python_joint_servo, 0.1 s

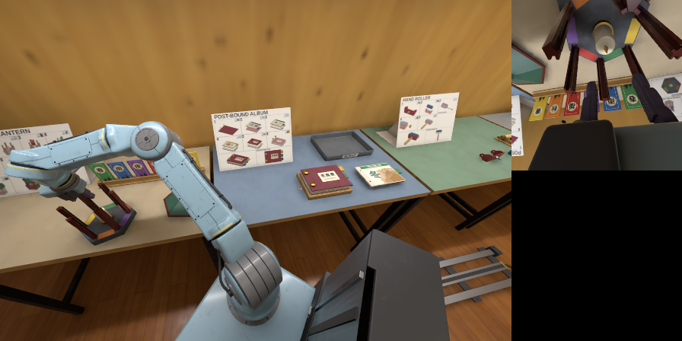R joints -161 -57 -114 74 -94 95 -116, 690 87 181, 17 -17 -97, 72 69 1, 47. Torso joints 529. Camera -18 114 680, 37 -62 -69, -86 -52 0
arm.servo_j([-2.806, -1.004, -1.997, 1.292, -1.645, 1.654, -2.018])
arm.gripper.move(0.047)
torso.move(0.529)

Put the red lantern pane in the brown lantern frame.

arm.servo_j([-2.749, -0.991, -1.965, 1.277, -1.616, 1.645, -1.952])
arm.gripper.move(0.024)
